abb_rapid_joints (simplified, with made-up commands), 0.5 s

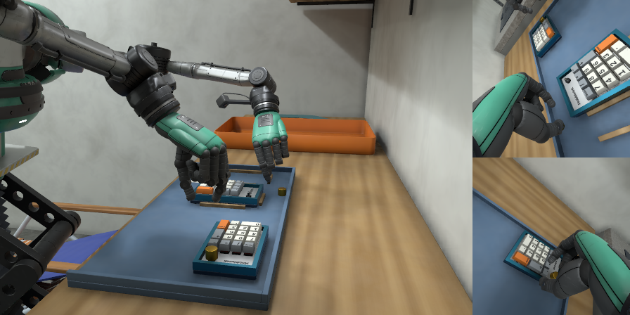R joints 122 59 -124 129 -127 71 -86, 472 -197 115, 0 0 -100, 97 -26 0, 15, tips 15 26 125, 15 68 126, 7 44 74, -10 40 66, -21 40 59. L joints 87 25 -87 60 115 -62 -78, 610 53 66, 18 -2 -98, 16 99 1, 14, tips 16 -25 124, 16 -64 124, 7 -44 74, -10 -40 65, -21 -39 59. Torso joints 234. Base. Camera 498 -825 347, 4 96 -27, 100 -5 -1
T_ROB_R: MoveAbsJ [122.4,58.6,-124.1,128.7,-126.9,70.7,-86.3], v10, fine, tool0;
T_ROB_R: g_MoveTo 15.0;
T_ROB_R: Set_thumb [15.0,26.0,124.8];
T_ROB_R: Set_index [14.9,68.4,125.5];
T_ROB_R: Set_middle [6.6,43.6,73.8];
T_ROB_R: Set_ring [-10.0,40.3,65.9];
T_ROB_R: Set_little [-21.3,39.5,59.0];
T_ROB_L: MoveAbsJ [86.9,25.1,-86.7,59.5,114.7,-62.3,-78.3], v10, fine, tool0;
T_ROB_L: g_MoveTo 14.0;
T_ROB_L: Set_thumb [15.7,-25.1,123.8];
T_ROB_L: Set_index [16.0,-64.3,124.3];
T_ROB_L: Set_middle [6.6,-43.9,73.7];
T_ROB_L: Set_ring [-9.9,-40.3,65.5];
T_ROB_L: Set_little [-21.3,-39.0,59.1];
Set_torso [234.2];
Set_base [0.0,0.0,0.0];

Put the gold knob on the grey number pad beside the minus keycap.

T_ROB_R: g_MoveTo 14.8;
T_ROB_R: Set_thumb [14.8,26.1,124.9];
T_ROB_R: Set_index [14.8,68.0,125.5];
T_ROB_R: Set_middle [6.5,44.3,73.1];
T_ROB_R: Set_ring [-10.0,40.3,66.0];
T_ROB_R: Set_little [-21.1,39.6,59.1];
T_ROB_L: MoveAbsJ [84.8,21.4,-84.6,51.0,114.1,-60.3,-84.3], v80, fine, tool0;
T_ROB_L: g_MoveTo 16.9;
T_ROB_L: Set_thumb [14.8,-24.5,124.8];
T_ROB_L: Set_index [14.9,-68.7,125.5];
T_ROB_L: Set_ring [-9.9,-40.5,66.4];
T_ROB_L: Set_little [-21.0,-39.0,59.4];
